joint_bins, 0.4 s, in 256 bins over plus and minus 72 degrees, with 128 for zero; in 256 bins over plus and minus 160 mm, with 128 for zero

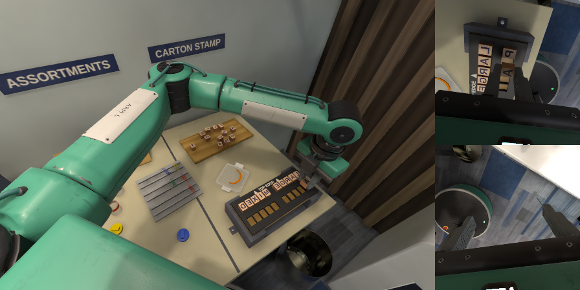R joints 30 124 -22 117 121 -88 12, 346 -531 307, 0 0 -100, 0 -100 0, 110. L joints 92 7 -93 95 91 -86 50, 504 -94 105, 0 0 -100, -62 -79 0, 21. Torso joints 465. Base. Head 22 45. Camera 129 27 558, 65 26 -71, 37 -93 0

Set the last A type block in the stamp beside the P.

128 128 128 128 128 128 128 255 126 128 126 128 126 130 128 0 128 128 128 128 128 128
